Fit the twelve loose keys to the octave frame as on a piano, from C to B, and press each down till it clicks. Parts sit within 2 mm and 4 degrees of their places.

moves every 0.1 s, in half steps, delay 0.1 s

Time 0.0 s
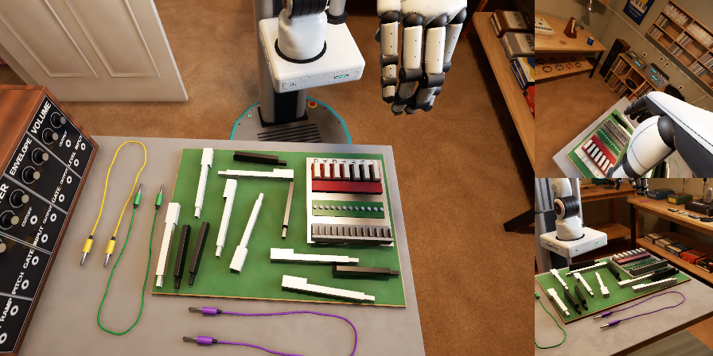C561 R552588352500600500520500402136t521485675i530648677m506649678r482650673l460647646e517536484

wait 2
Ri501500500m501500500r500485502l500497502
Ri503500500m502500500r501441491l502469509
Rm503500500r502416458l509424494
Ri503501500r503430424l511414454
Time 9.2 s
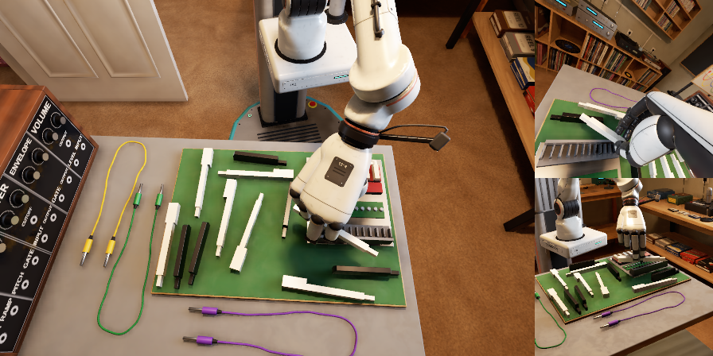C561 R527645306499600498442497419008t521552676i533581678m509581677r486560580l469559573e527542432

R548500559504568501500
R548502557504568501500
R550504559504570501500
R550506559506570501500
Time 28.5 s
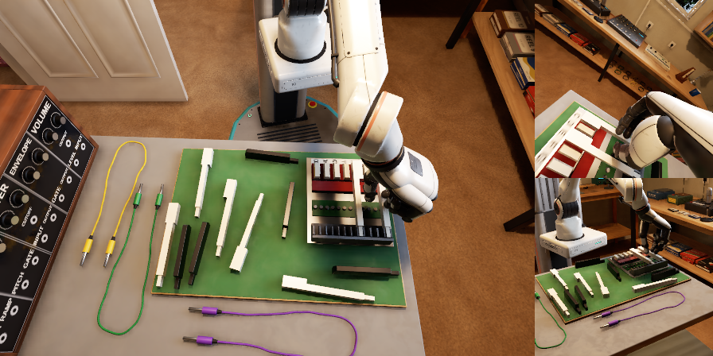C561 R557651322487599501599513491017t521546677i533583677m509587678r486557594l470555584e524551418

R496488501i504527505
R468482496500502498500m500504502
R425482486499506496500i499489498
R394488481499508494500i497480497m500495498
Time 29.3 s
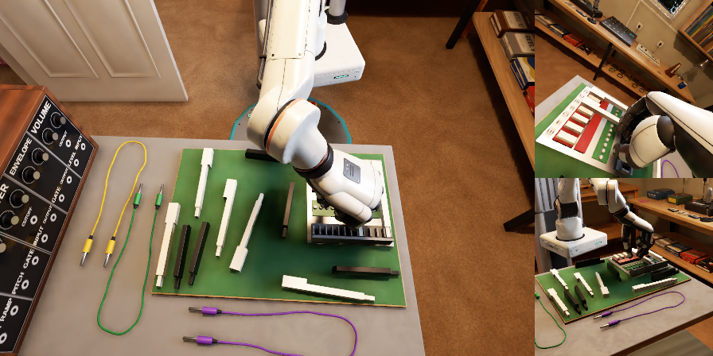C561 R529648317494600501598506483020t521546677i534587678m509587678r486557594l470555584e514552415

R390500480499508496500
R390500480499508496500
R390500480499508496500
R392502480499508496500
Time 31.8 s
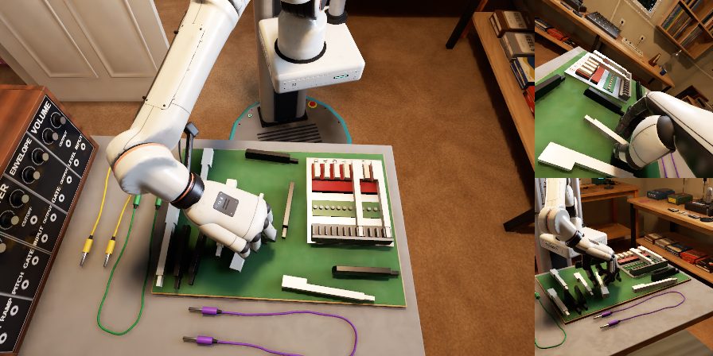C561 R484661307503600499596497471020t521546677i534587678m509587678r486557594l470555584e491571403

hold
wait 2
Rt500503500i500497500m500496500
Rt500505500i500495500m500494500
Rt500505500i500495500m500494500
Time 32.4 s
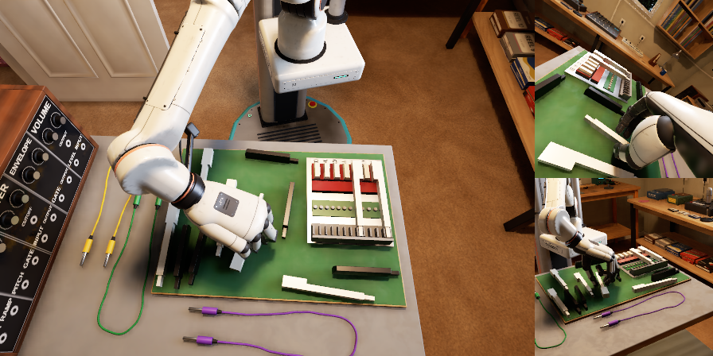C561 R484661307503600499596497471018t521546677i534586678m509586678r486557594l470555584e491571403

Rt500505500i500495500m500494500
Rt500502500i500495500m500494500
Ri500499499m499498499
R500498502t501508497i499497498m499497497r500501499l500500499
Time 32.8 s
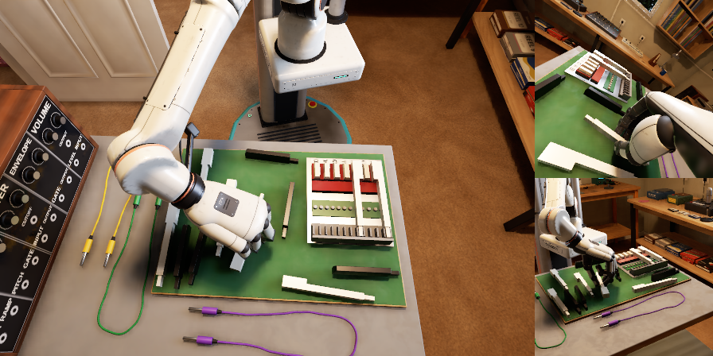C561 R484661307503600499596497471009t521550677i534581679m510580679r486557594l470555584e491571403

Rt501514495i499496498m499495496r500500496l500500496
Rt502517495i498493498m500493497l501500496
Rt501515495r500500496l501501496
Rr500500496l501501496
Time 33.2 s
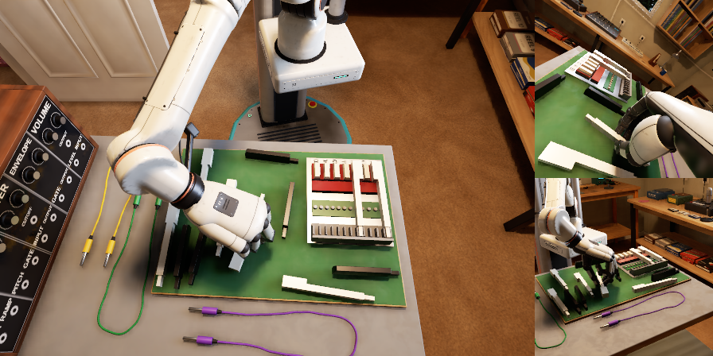C561 R484661307503600499596497471007t521552676i534581678m509580678r486557590l470556581e491571403

Rr500500496
Rm499492496r500501496l500501497
R501494502r499501496l500501497
R501472502
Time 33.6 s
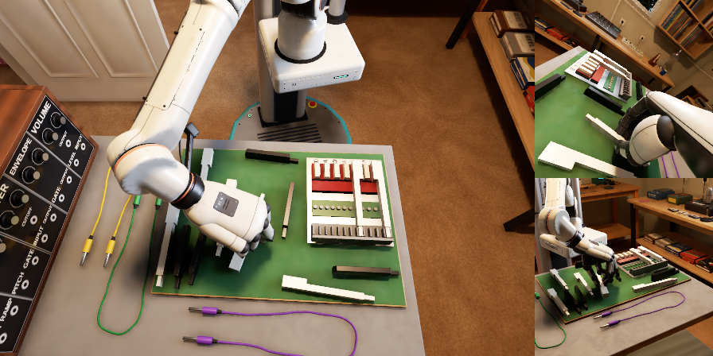C561 R484661307503600499596497471007t521552676i533581678m509580678r487557586l470557577e491571403

R503448503500504500500t501514496m499493497r499501496l500501497
R513432507500518500500
R524430512500536500500
R535452517500550502500r500502499l500501499
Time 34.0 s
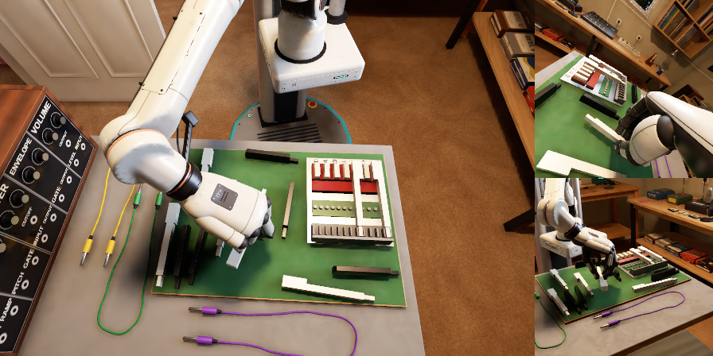C561 R485652307503600499594497466007t521552676i533581678m509580678r486558581l469558573e492566407

R541480518498560501500
R545496519498564500500
R544496521498566500500r500502499
R544498521498566501500
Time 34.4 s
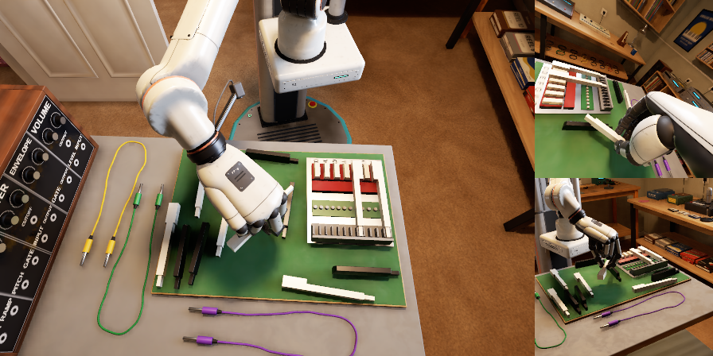C561 R493646310502600498571497430007t521552676i533581678m508580678r486560580l469559573e502550422

R542498520498566501500
R539498518498558501500
R534498514498550501500
R528500513500542502500
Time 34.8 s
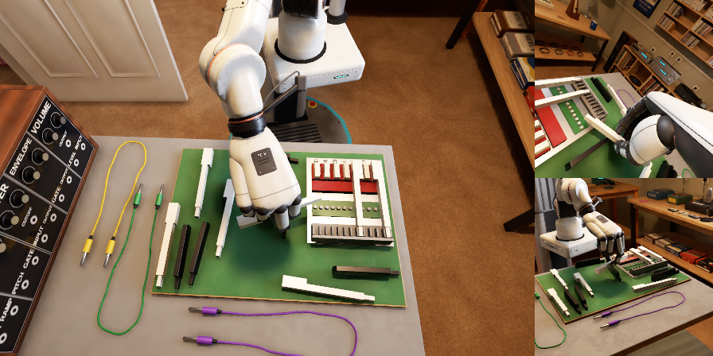C561 R502646314501600498531497405007t521552676i533581678m508580678r486561580l469559572e512541437

R524500512500536502500
R522498510499532504500
R520498509500530502500
R520498509500528502500
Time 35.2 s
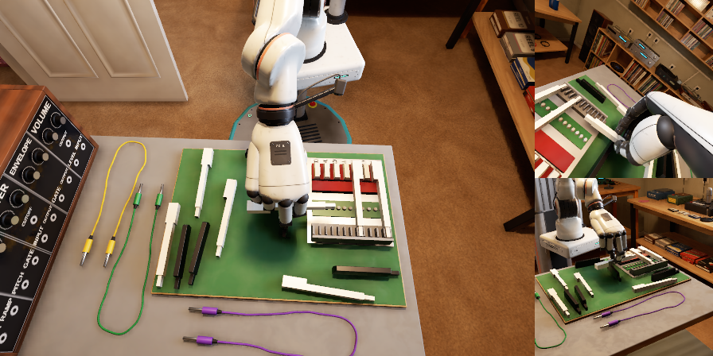C561 R507646316500600497502497400007t521552676i533581678m508580678r486561580l469559572e517538444

R519498509500528502500
R519498507501528502500
R519500507501528502500
R519500509500530502500
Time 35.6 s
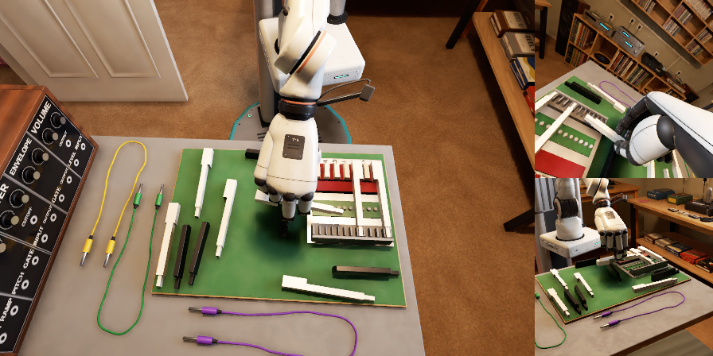C561 R511646318499600497481497402007t521552676i533581678m508580678r486561580l469559572e519537447

R524498510500538500500
R526498510502542500500
R532498512501550502500
R539498516500562502500
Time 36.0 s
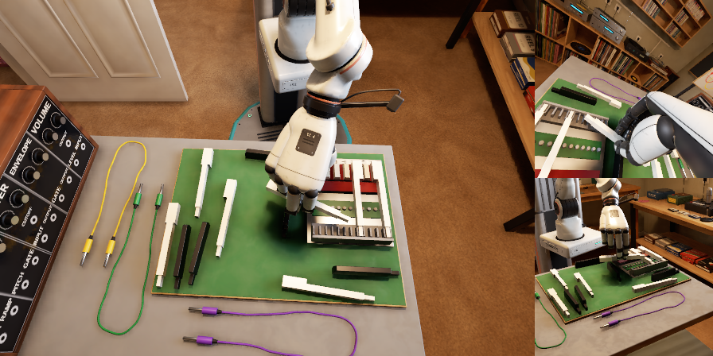C561 R516645320499600498456497410007t521552676i533581678m508580678r486561580l469559572e522537447

R543498517500566502500
R543500517502566500500t500514496m500493497
R543502517504566501500
R543504519504566499500
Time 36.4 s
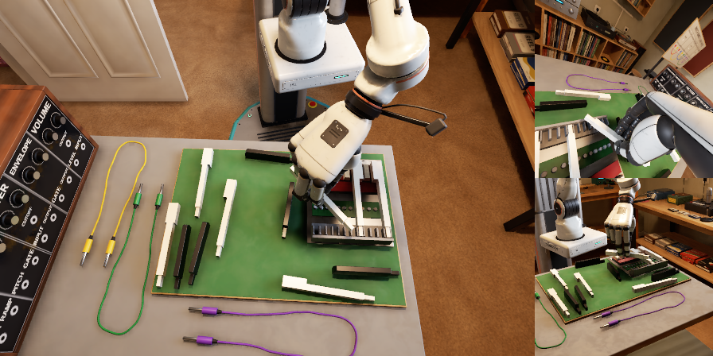C561 R525645323497600497420496441007t521552676i533581678m509580678r486561580l469559572e527539441

R545506519504568499500
R543508519504564499500
R534516514504550499500
R518524511504530499500
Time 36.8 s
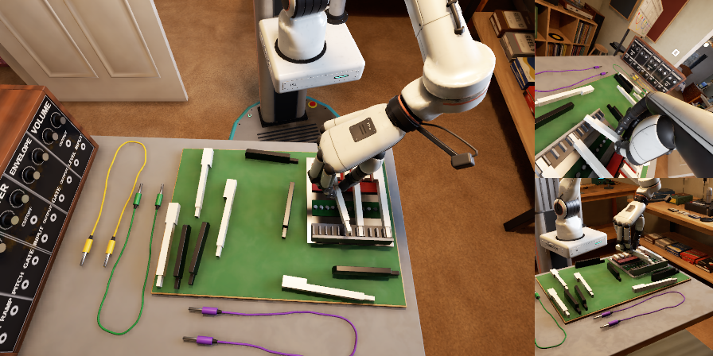C561 R534646327496600499401496486007t521552677i533581678m509580678r486561580l469559572e535546428

R509520506504514499500
hold
hold
hold
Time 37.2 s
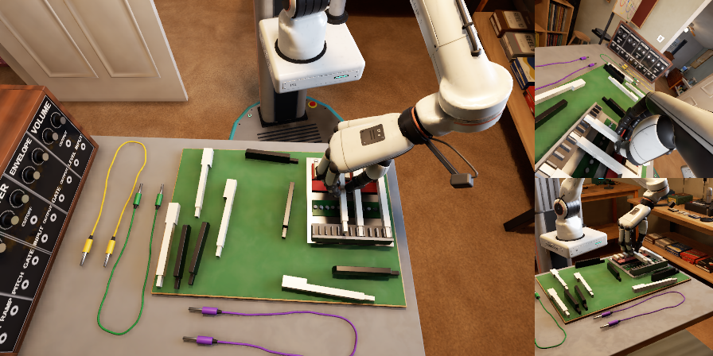C561 R537649328496600501400496501007t521552677i533581678m509580678r486561580l469559572e538549423

hold
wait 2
R495498503
hold
R498498501
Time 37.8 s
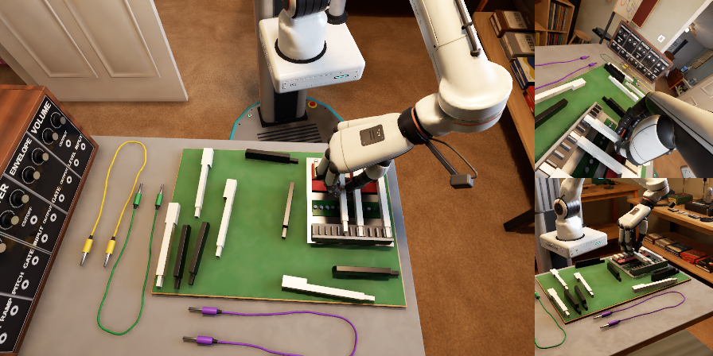C561 R537649328496600502400496500007t521552677i533581678m509580678r486561580l469559572e538549423

hold
hold
R498500501
R498504501498502500500
R498510501
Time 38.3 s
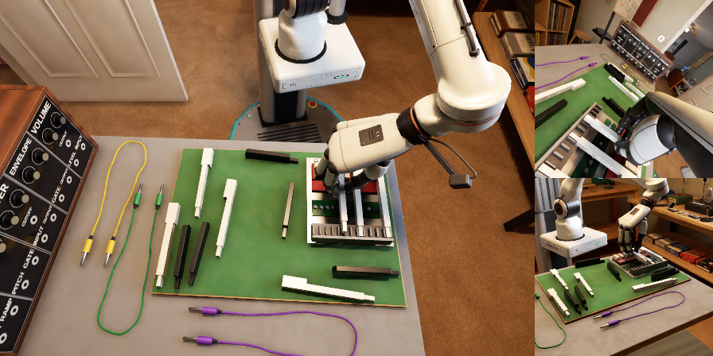C561 R536649328497600502400497500007t521552677i533581678m509580678r486561580l469559572e538549423

R498514501
R500516502
R500516502
R500514502
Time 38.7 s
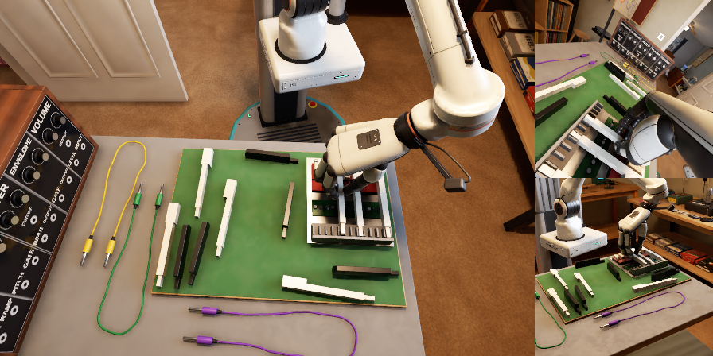C561 R536653328497600501400497501007t521552677i533581678m509580678r486561580l469559572e538550422

R498510501
hold
hold
hold
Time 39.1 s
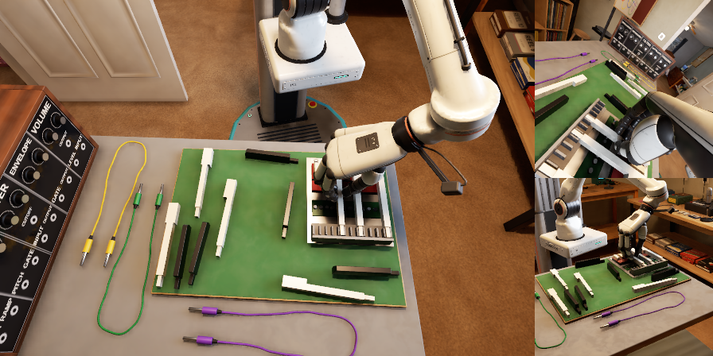C561 R536655328497600501400497501007t521552677i533581678m509580678r486561580l469559572e538550421

Rt500507498i500496499m500496499
Rt499500500i500499500m500499500
Rt500499500i500501500m500501500
Rt500499500i499502500m500502500
Rt500498500i500503500m500502500
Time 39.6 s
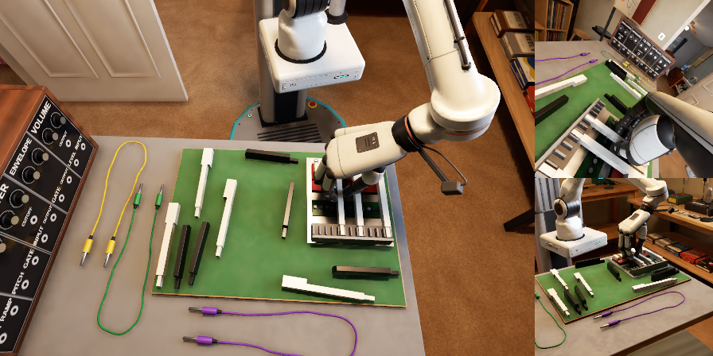C561 R536655328497600501400497501010t521550677i533582678m509581679r486561580l469559572e538550421

Rt500498500i500503500m500503500
Rt500496499i500504499m500505499r500497504l501498503
Rr500495505l501497505
Rt501498500i500502500r500498508l501497508
